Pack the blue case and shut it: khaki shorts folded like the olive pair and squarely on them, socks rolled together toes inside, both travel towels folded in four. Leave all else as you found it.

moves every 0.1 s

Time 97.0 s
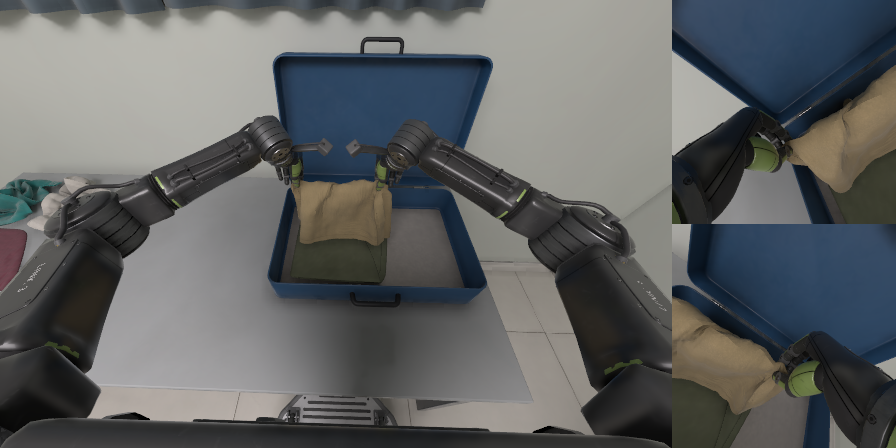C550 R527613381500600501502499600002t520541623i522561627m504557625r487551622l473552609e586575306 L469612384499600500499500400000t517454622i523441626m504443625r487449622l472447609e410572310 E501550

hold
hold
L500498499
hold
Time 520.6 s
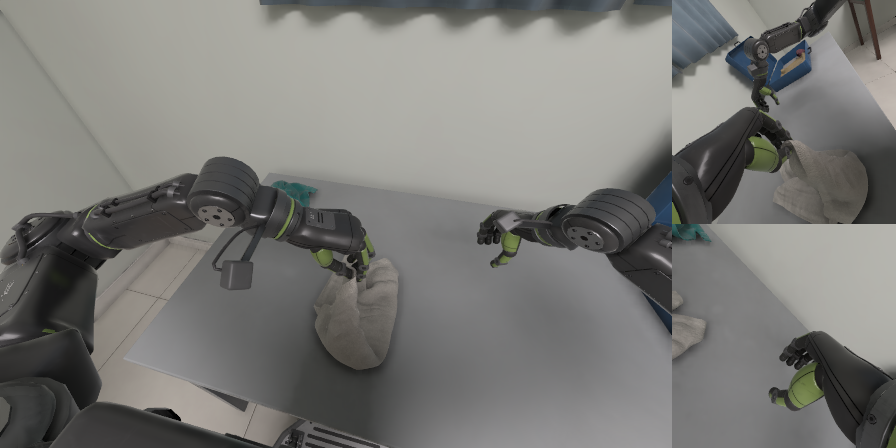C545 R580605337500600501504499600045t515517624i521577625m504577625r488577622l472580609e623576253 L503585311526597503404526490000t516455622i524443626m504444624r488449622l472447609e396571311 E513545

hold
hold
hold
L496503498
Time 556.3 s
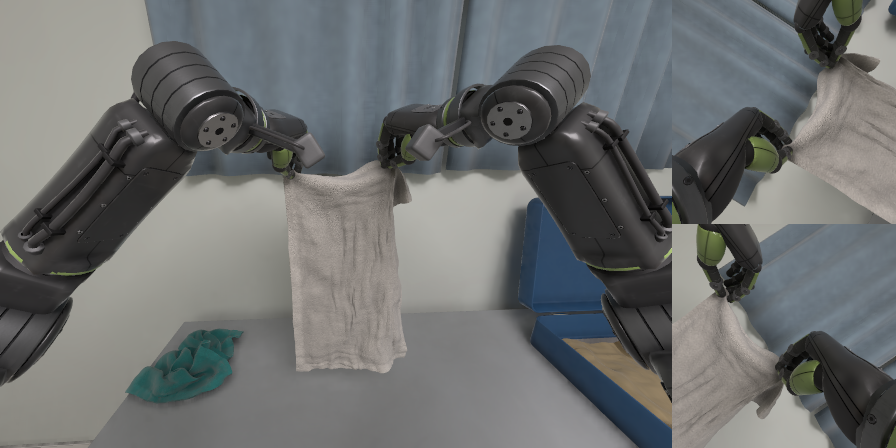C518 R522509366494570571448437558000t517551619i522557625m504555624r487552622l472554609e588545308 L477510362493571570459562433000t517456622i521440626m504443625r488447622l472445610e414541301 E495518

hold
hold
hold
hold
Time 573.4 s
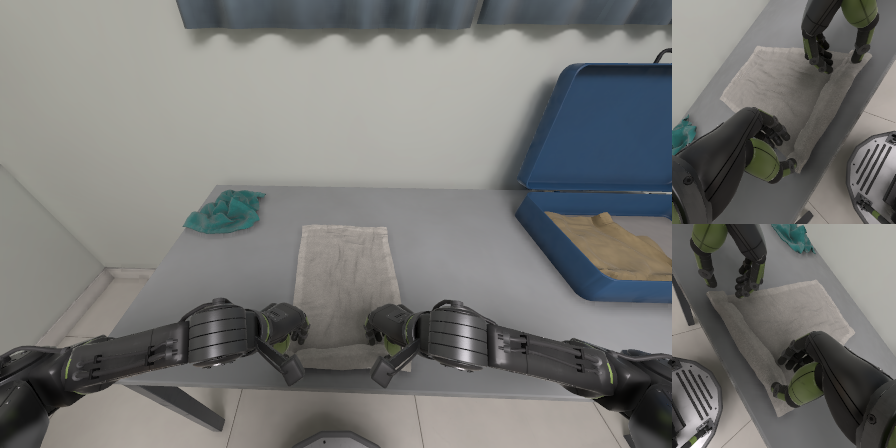C542 R520632305500599489453509588030t515524624i521570625m504569625r487570622l473572609e606599277 L474630305500599489453491412030t514475624i521430625m504430625r488430622l472428610e389599277 E500542

R502488509501502500500 L499490508501498500500
R503482513501503500500 L498484514501497500500
R504477518501503500500 L498480519501497500500
R506476521501503499500e500485515 L498478522501497501500
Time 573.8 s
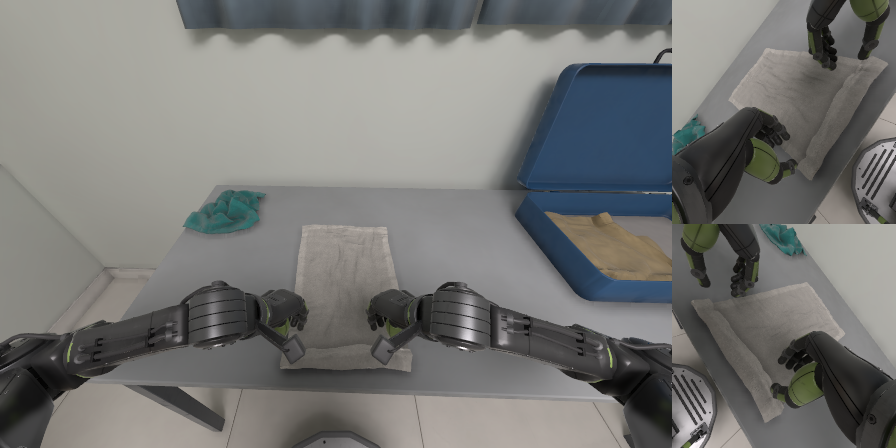C542 R521625311500600491456508590031t515524624i521570625m504570625r487571622l473573609e605596281 L474625311500600491457492410031t514476624i521430625m504430625r488429622l472427610e390596282 E500542

R506477522501503499500 L498479523501497501500
R507480522501504500500 L498482522502496500500
R507484522502505500500 L498485522503495500500
R509487522503505500500 L498487522503494501500
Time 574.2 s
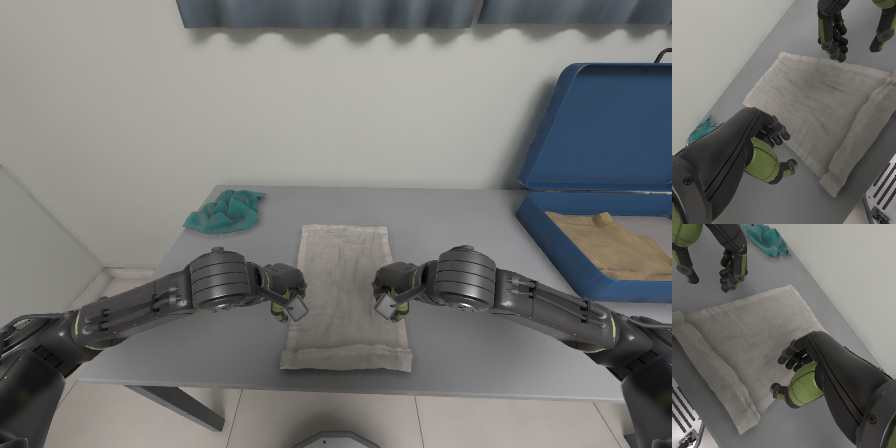C542 R524617321500600493462507592031t515524624i521570625m504570625r487571622l473573609e605590286 L473617321500600493462494408031t514476624i521430625m504430625r488429622l472427610e392592287 E500542

R510487523504505500500 L498488523503494500500
R511489524504506500500 L499489524504494500500
R512490525504506500500 L498490525504494501500
R512492523503505499500 L499492523503495501500
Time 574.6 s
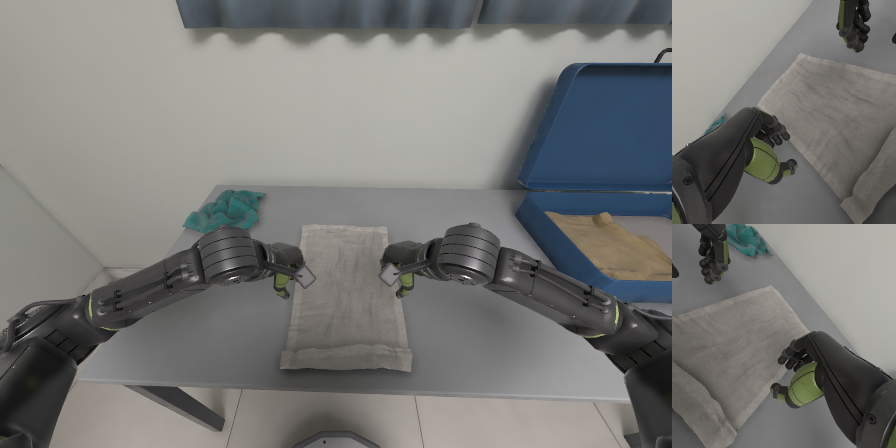C542 R529612332499600498470502595031t515524624i521570625m504570625r487571622l473573609e606588287 L472612332500600498471498404031t514476624i521430625m504430625r488429622l472427610e395590291 E500542

R510495518502504499500 L499495518502496500500
R506497511502503500500 L499497511
L499497504501499500500
L500498499
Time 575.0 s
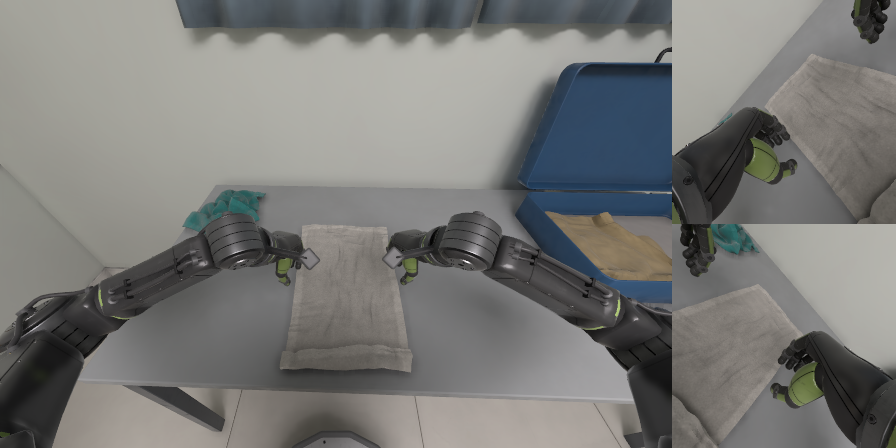C542 R532611337500600500474500596031t515524624i521570625m504570625r487571622l473573609e606587287 L472611337500600499474499403031t514476624i521430625m504430625r488429622l472427610e397590293 E500542

hold
hold
hold
B501500500
B508498500
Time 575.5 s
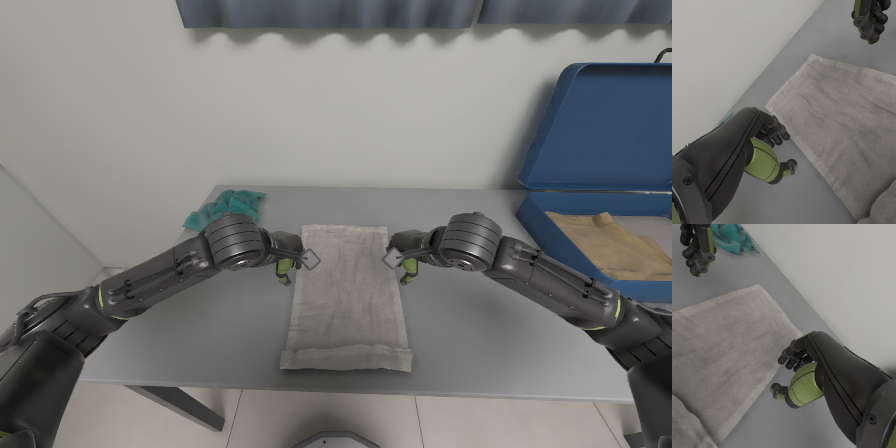C542 R532611337500600500474500596031t515524624i521570625m504570625r487571622l473573609e606587287 L472611337500600500474500403031t514476624i521430625m504430625r488429622l472427610e397590293 E500542

B521494500
L500500502500500500500 B535491499
B543489499
B544489499
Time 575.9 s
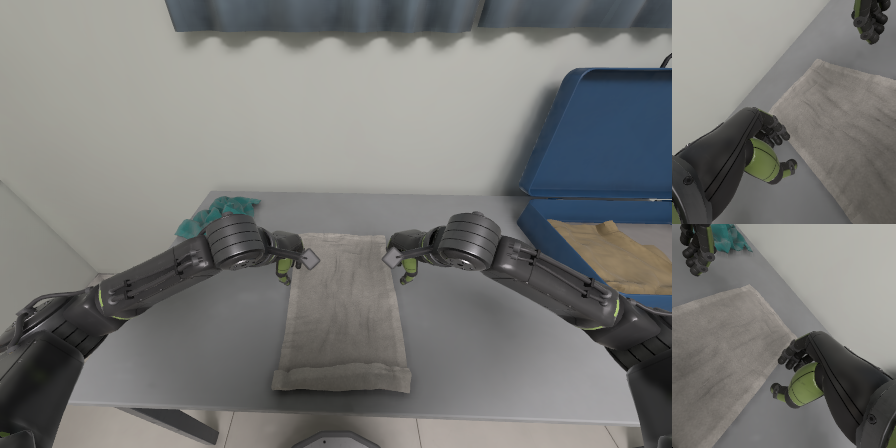C542 R532611338500600501474499597031t515524624i521570625m504570625r487571622l473573609e606587288 L472611338500600500474500403031t514476624i521430625m504430625r488429622l472427610e397590294 E500542

L501500501 B537491499
B526494499
hold
hold
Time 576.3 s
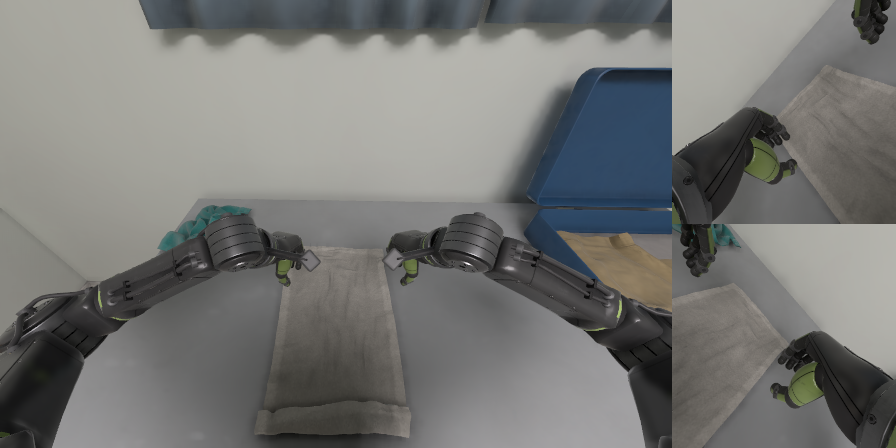C542 R532611336500600500474500596031t515524624i521570625m504570625r487571622l473573609e606587284 L472611336499600500474499403031t514476624i521430625m504430625r488429622l472427610e396590290 E500542

hold
hold
R500501504
hold
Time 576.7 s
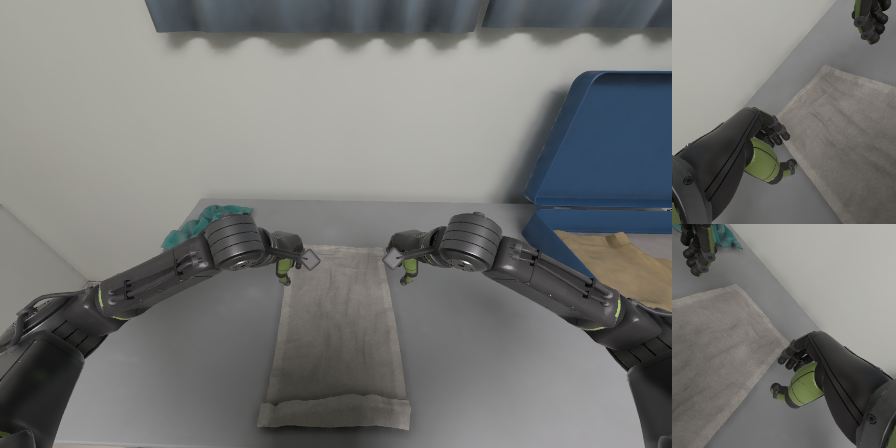C542 R532611338500600500474500596031t515524624i521570625m504570625r487571622l473573609e606587287 L472611338500600500474500403031t514476624i521430625m504430625r488429622l472427610e397590293 E500542

hold
hold
hold
hold
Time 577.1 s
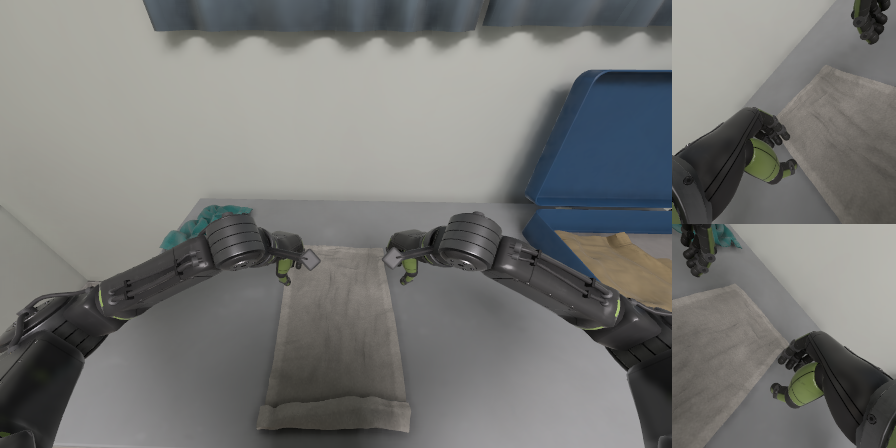C542 R532611337500600500474500596031t515524624i521570625m504570625r487571622l473573609e606587287 L472611337500600500474500403031t514476624i521430625m504430625r488429622l472427610e397590293 E500542

R498501507500501500500 L497500507500499500500
R497503517500502500500 L494502517500498500500
R495505527500504500500 L491506527500497500500
R494508533500505500500 L490509533500497500500
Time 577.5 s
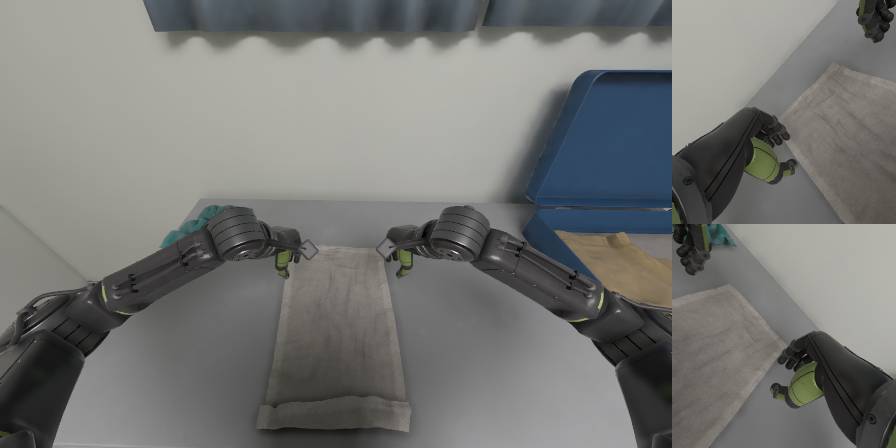C542 R531612344500600500477500597031t515524624i521570625m504570625r487571622l473573609e603588290 L470612344500600500477500403031t514476624i521430625m504430625r488429622l472427610e397590293 E500542

R494512534500505500500 L490511535500496500500
R495515534500505500500 L491513535501495500500
R496516533501506500500 L492516534501495500500
R497518532501506500500 L494518532501496500500
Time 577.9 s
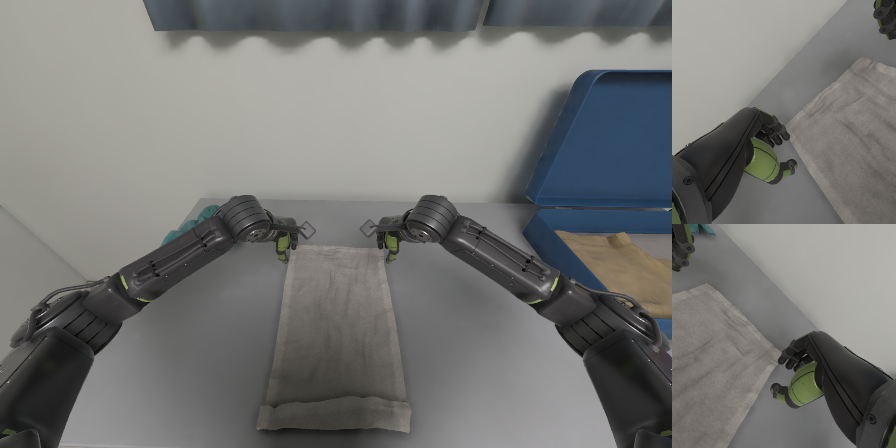C542 R529619359500600499485501599031t515524624i521570625m504570625r487571622l473573609e595590295 L466618360500600499483499401031t514476624i521430625m504430625r488429622l472427610e400591294 E500542

R498522530 L497521532501496500500
R499524528501502500500 L499523530
R501527526 L500526527
R500528522 L500527524
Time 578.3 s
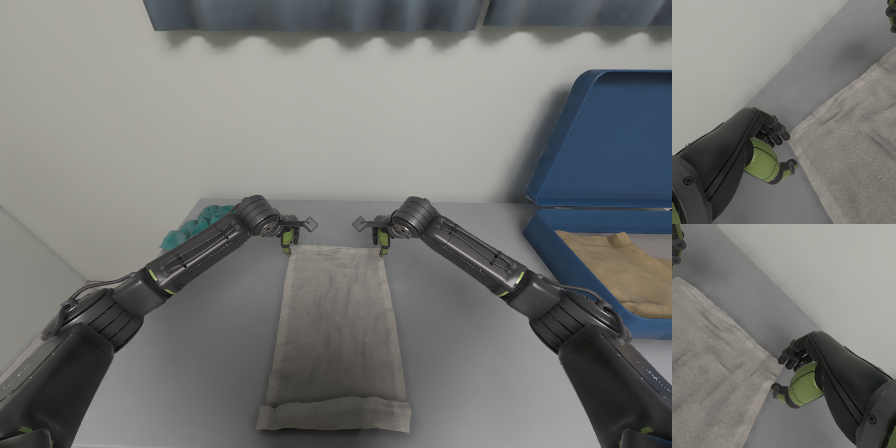C542 R528628370500600499488501599031t515524624i521570625m504570625r487571622l473573609e588593297 L465627372500600500487500401031t514476624i521430625m504430625r488429622l472427610e406593297 E500542

R500524516e491504503 L501524518e512503505
R500518510 L501517512
R500509505 L500508506
hold
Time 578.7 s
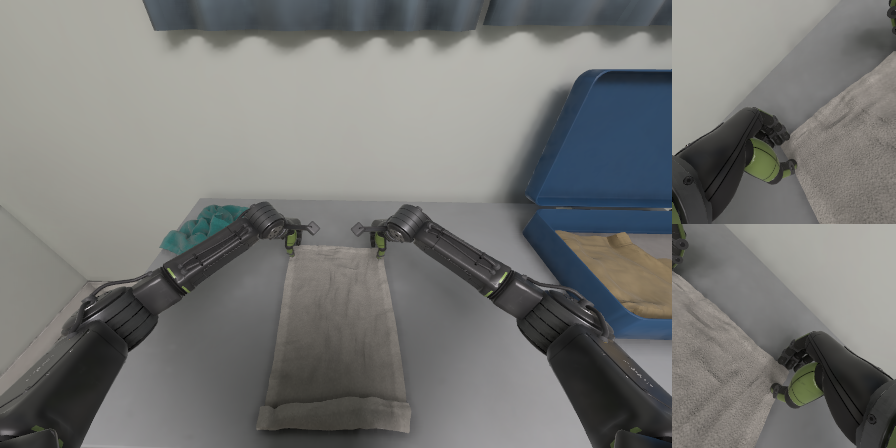C542 R528638377500600500488500599031t515524624i521570625m504570625r487571622l473573609e585595298 L465637379500600500487500401031t514476624i521430625m504430625r488429622l472427610e410594298 E500542

hold
hold
R500502498 L501502498
R499505497 L502505498
